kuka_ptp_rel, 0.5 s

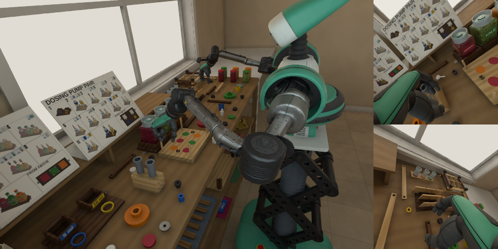R joints 55 57 -36 98 38 -93 58, 556 -387 199, 0 -2 -100, 79 -61 1, 52, tips 15 14 125, 24 80 126, 6 80 126, -10 41 66, -21 39 59. L joints 36 82 -24 124 67 -72 39, 456 326 205, -1 -2 -100, -100 0 1, 31, tips 15 -24 124, 24 -70 125, 6 -70 125, -10 -40 66, -21 -39 59. Torso joints 307. Base. Camera 36 950 670, 41 -78 -48, -91 -41 -10

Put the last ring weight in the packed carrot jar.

R: PTP_REL {A1 1.04, A2 -1.09, A3 -0.73, A4 1.17, A5 -1.07, A6 -2.02, A7 0.88}
R: GRIP(52.0)
L: PTP_REL {A1 -2.33, A2 3.93, A3 0.54, A4 -0.73, A5 2.67, A6 4.54, A7 -0.87}
L: GRIP(31.5)
SET_base({forward 4.8, left -69.9, turn_left -0.26})
